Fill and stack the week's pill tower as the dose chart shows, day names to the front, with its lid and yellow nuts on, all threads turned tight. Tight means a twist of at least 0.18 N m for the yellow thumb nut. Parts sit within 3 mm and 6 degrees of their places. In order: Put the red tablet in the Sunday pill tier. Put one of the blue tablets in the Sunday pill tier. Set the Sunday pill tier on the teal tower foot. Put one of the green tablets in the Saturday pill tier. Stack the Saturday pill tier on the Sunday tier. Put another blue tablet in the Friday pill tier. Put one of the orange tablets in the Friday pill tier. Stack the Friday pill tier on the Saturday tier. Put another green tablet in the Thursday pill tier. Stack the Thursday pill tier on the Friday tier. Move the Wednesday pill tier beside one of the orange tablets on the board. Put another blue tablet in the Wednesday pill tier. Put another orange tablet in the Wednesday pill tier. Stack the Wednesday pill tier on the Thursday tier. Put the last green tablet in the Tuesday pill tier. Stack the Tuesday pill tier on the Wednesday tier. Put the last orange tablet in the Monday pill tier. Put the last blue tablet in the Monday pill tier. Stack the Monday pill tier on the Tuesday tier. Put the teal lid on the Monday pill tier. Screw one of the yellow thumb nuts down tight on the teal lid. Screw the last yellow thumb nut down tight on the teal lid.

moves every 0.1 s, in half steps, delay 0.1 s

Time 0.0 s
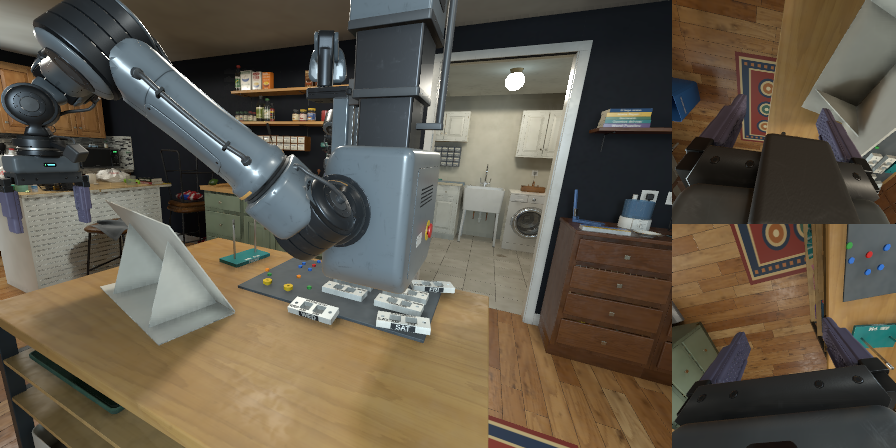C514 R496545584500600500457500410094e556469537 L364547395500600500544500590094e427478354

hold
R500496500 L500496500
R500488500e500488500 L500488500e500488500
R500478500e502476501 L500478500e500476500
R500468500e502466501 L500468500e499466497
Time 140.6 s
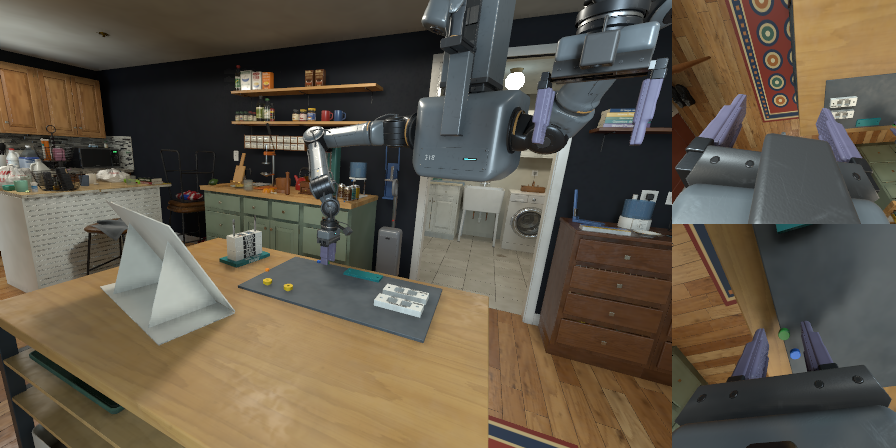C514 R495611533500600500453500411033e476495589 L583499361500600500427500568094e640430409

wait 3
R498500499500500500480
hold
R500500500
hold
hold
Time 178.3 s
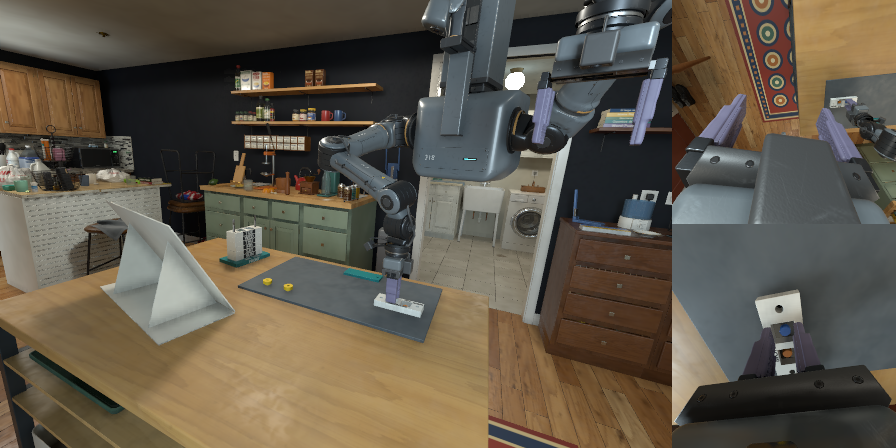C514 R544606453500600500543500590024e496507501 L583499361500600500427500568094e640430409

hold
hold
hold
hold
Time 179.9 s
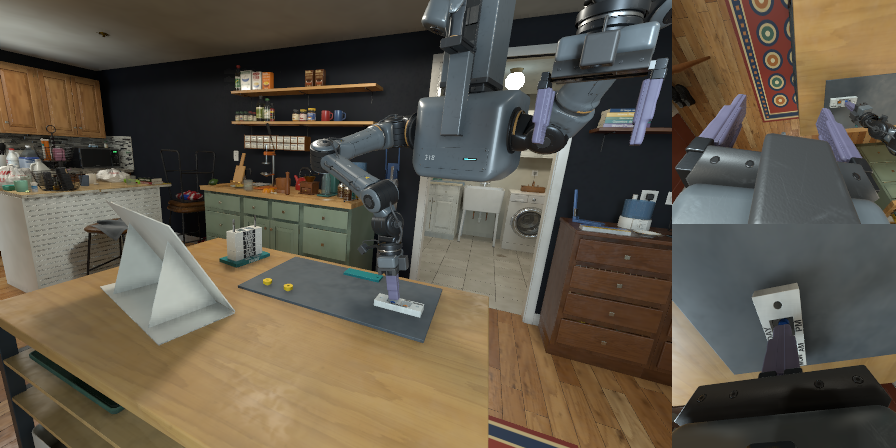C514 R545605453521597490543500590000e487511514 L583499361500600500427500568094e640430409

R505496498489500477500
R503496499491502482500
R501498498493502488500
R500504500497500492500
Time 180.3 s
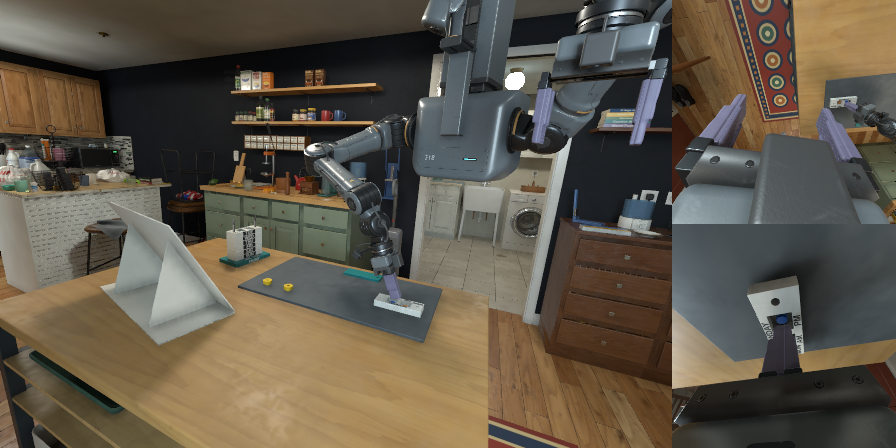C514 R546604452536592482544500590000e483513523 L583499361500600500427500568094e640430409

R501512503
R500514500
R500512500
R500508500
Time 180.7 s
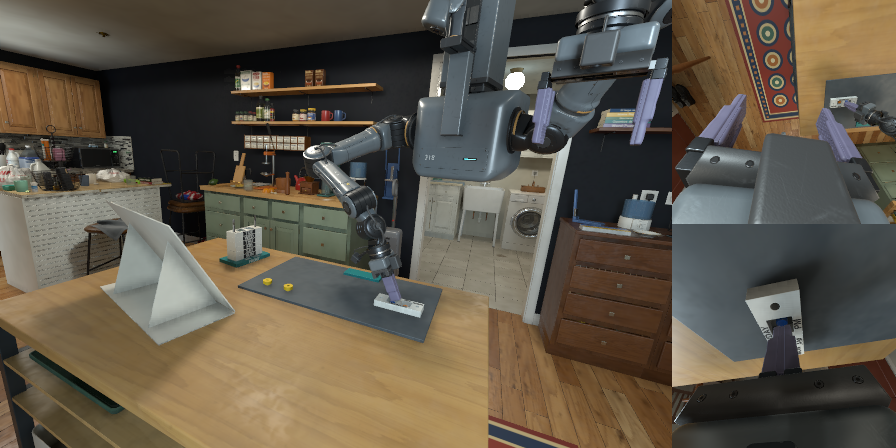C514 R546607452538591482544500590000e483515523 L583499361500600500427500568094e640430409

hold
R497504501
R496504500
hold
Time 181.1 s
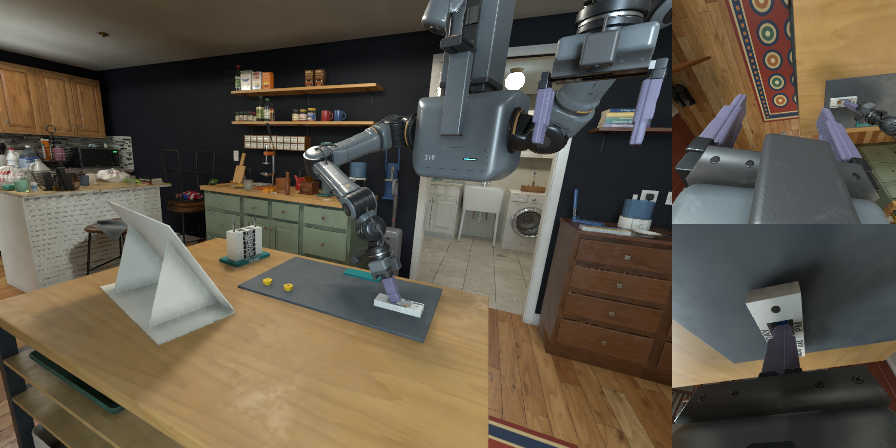C514 R546607452538591482543500590000e483515523 L583499361500600500427500568094e640430409

hold
R497500501
R497492501
R500488500
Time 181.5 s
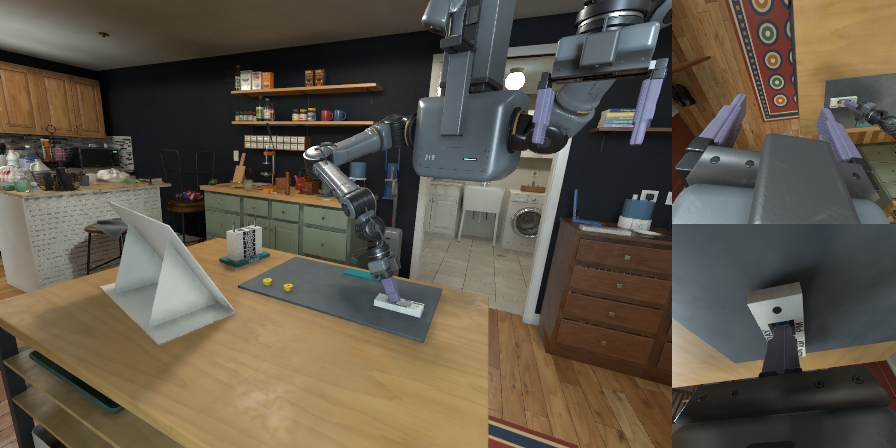C514 R545607452538591482544500590000e483515524 L583499361500600500427500568094e640430409

R500486500
R514488494
R536492482e515498469
R547498476e520502463
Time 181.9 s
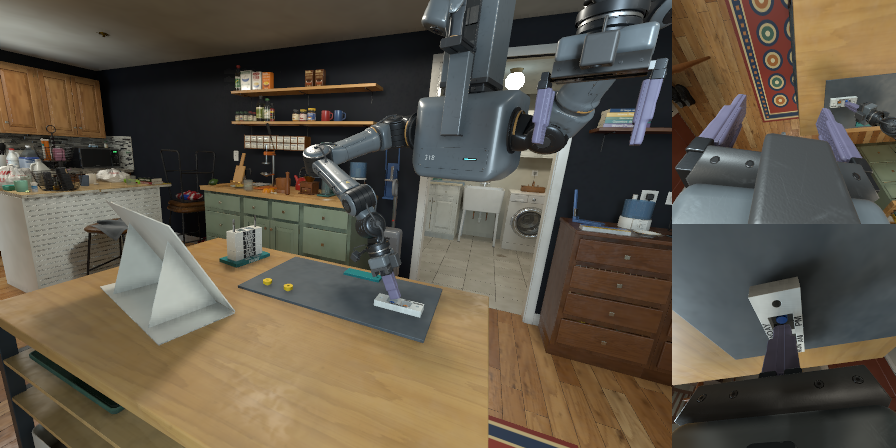C514 R548604451538591482544500590000e484514521 L583499361500600500427500568094e640430409

R536500482
R520506490
R509514495
R502516501
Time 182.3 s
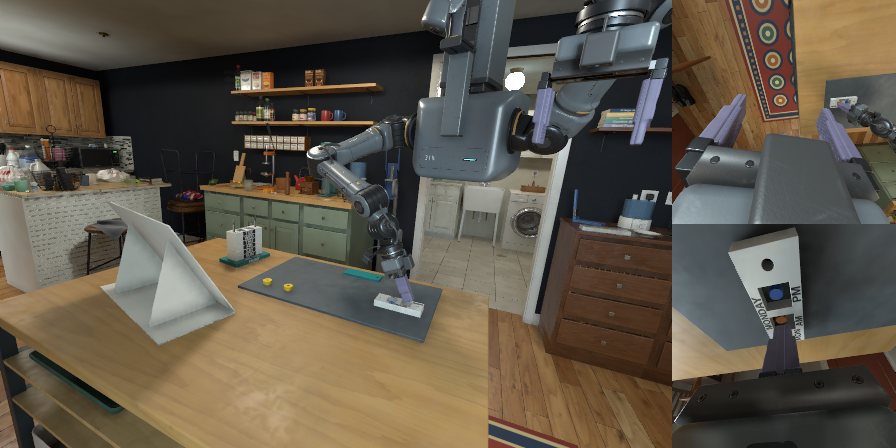C514 R554605448538591482544500590000e487515516 L583499361500600500427500568094e640430409

R499514502
R500508500
R502504501
R503504504
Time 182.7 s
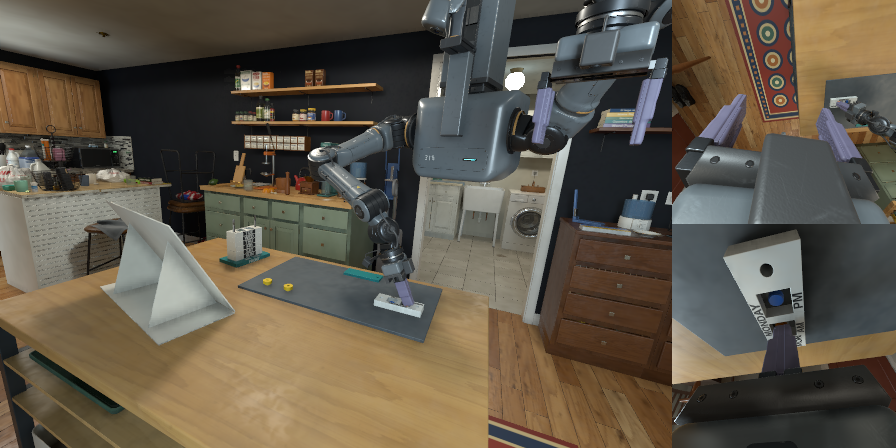C514 R554607448538591482544500590000e488516516 L583499361500600500427500568094e640430409

hold
R504504506
hold
R501500503
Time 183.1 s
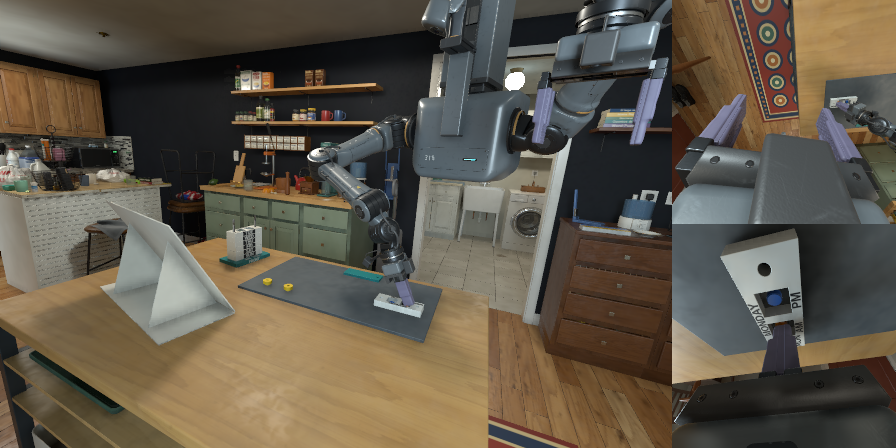C514 R555607448538591481544500590000e488516517 L583499361500600500427500568094e640430409

R501492503
R502486501
R501486498
R498490499
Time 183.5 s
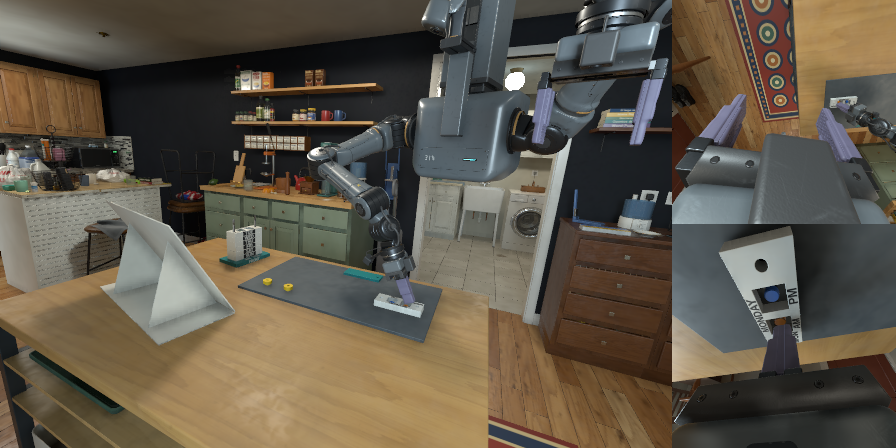C514 R555605448538591482544500590000e487515517 L583499361500600500427500568094e640430409

hold
R500498500
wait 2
R497500501501500503540
R492502503502500505540
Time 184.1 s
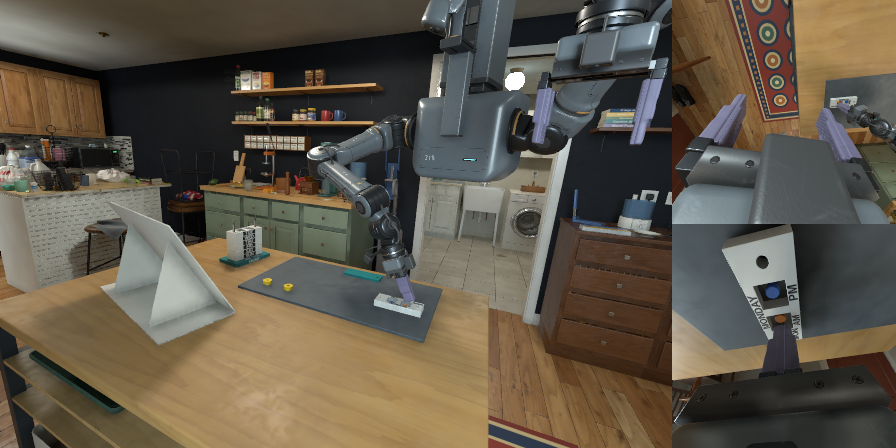C514 R555604448538591482544500590000e487515517 L583499361500600500427500568094e640430409

R489502504505500512540
R488502505509500518540
R488504505509500522540
R486504506510500525540
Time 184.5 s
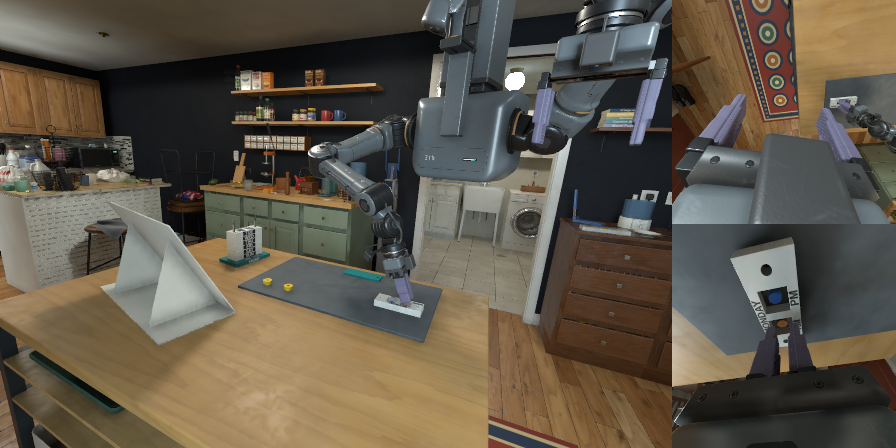C514 R553605449528595486544500590031e489513511 L583499361500600500427500568094e640430409

R487502505512500526500
R487502505513500524500
R487502505511500523500
R487500505510500520500e529482463
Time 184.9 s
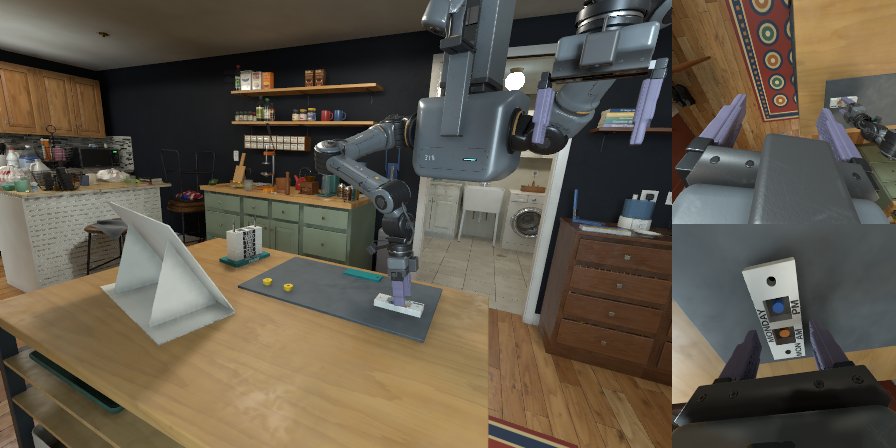C514 R549605451510599495544500590064e496509502 L583499361500600500427500568094e640430409

R489500504508500515500
R489502504505500509500
R496510505
R499518502
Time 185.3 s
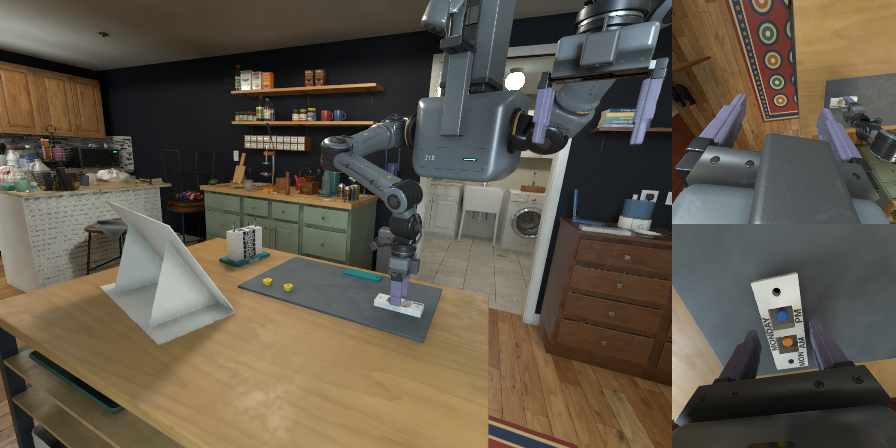C514 R547606452500600500544500590064e499508498 L583499361500600500427500568094e640430409

R502520501
R500514500
R500508500
hold
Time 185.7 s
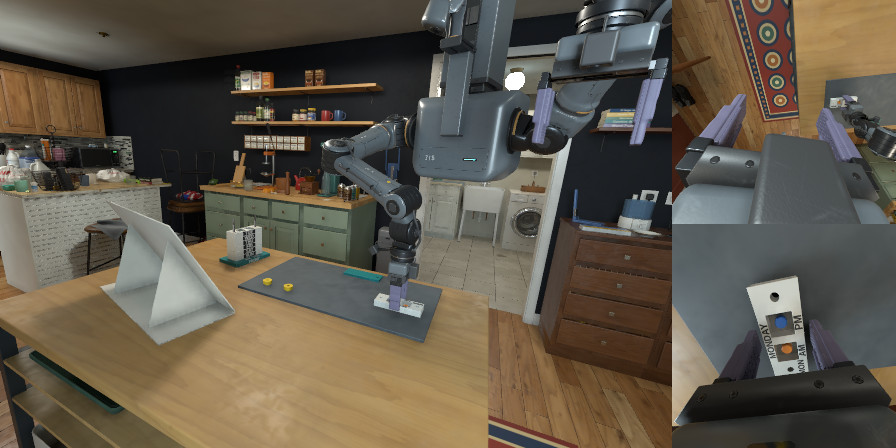C514 R547609452500600500543500590064e500510499 L583499361500600500427500568094e640430409

hold
hold
R500500500500500500477
hold
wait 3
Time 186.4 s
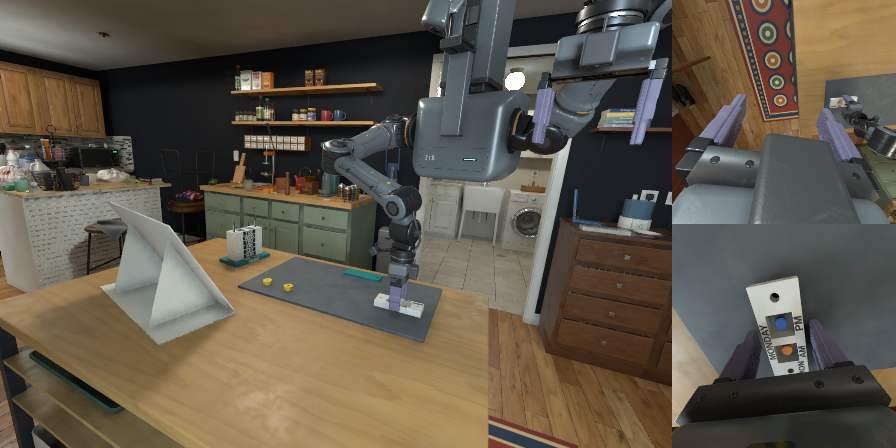C514 R547609452500600500543500590052e500510499 L583499361500600500427500568094e640430409

hold
hold
hold
R500486500
R495472502
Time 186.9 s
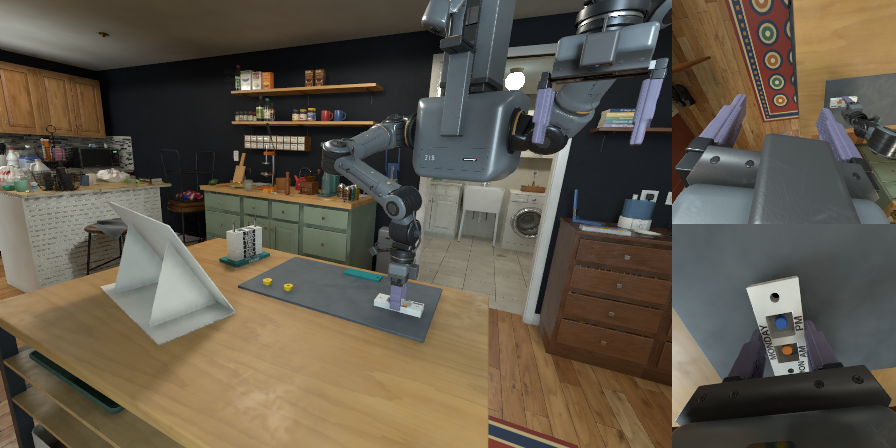C514 R547608452500600500543500590050e499509499 L583499361500600500427500568094e640430409

R473460514500502500500e473468514
R449454531500506500500e453446528
R428460547500514500500e441450547
R417470555500522500500e435466569
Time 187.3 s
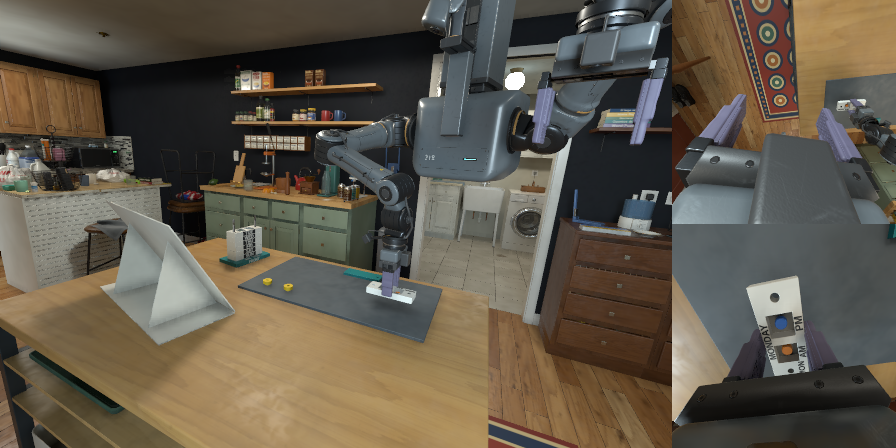C514 R537599458500600499548501588050e490500505 L583499361500600500427500568094e640430409

R412474557500528500500e439478579
R410476556502534501500e443478586
R412476557503536499500e451480587
R413476556500534500500e455476592
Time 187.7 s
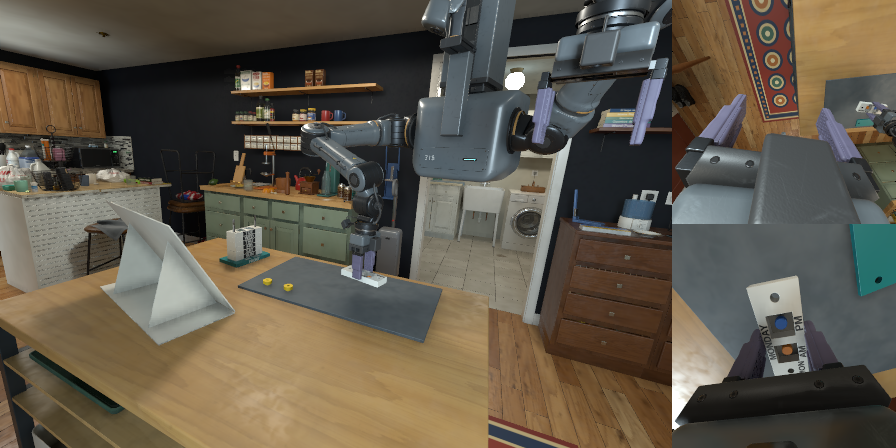C514 R518594471500600500568500573050e477495524 L583499361500600500427500568094e640430409

R411474555500534500500
R412474557500536500500
R412476557500536500500
R412476557500536500500
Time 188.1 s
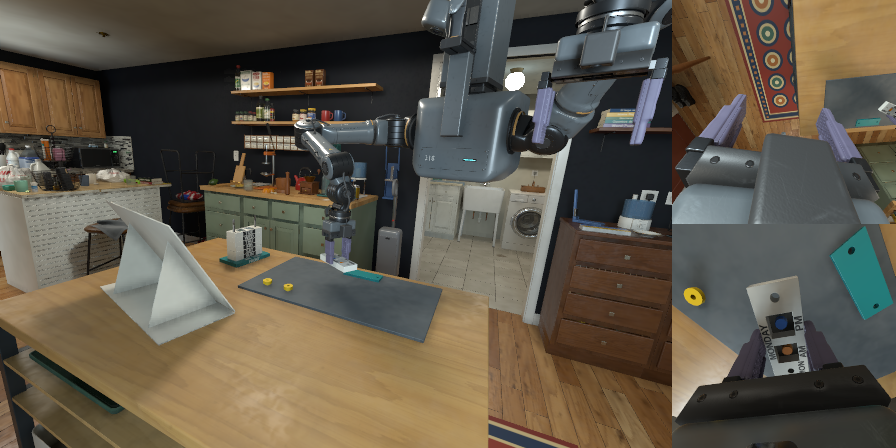C514 R498588484500600499586500552050e471491546 L583499361500600500427500568094e640430409

R411476555502536501500
R411476555502534501500e495476578
R411476555500534500500
R411474559500536500500
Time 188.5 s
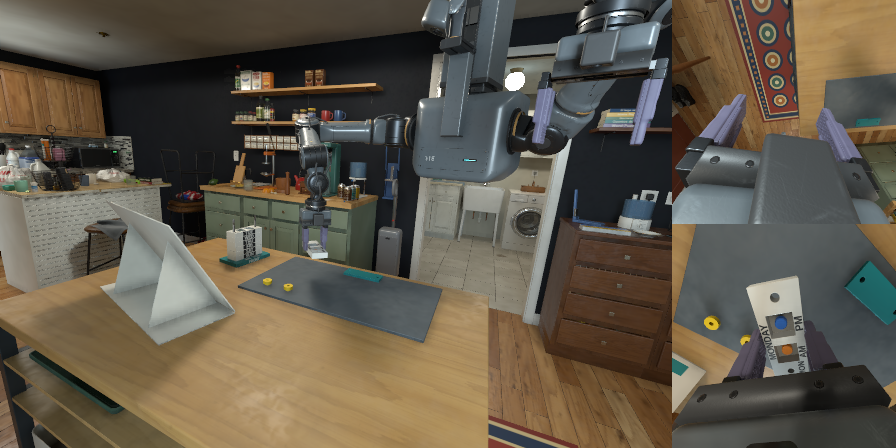C514 R479583497500600500596500527050e470487564 L583499361500600500427500568094e640431409

R412474557500536500500
R410476556500534500500
R411476555502534501500
R413476556502536501500e508486537
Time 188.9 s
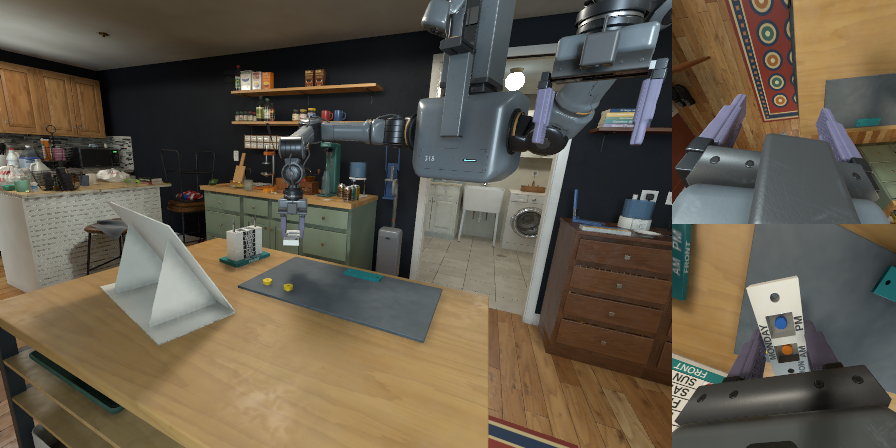C514 R459577510500600500600500500050e472485577 L583499361500600500427500568094e640431409

R413476556500536500500
R412474557499534502500
R412476557501534503500e506484519
R410474556502536501500e502478510
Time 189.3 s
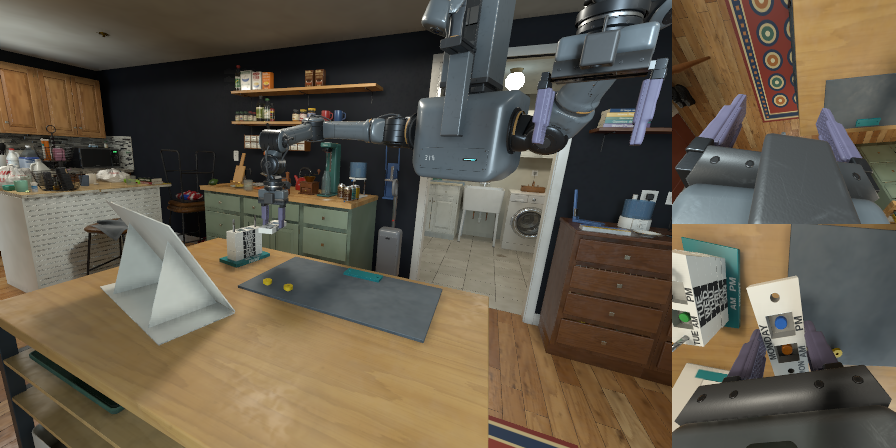C514 R440572523500600500596500473050e474482584 L583499361500600500427500568094e640430409

R411474555500536500500e501480498
R413476556500532500500e498486490
R416478553499526502500e497490488
R426484546502520501500
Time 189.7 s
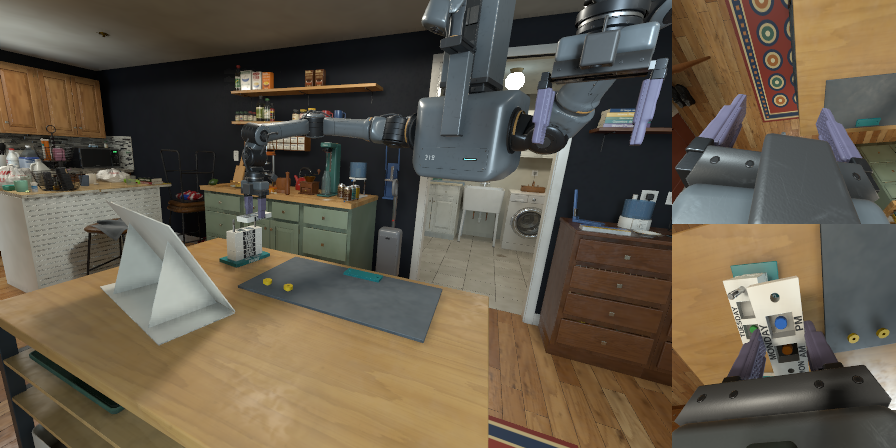C514 R421567535500600499587499450050e473479582 L583499361500600500427500568094e640430409

R450496534502510501500
R474506516
R490508506
R496502500
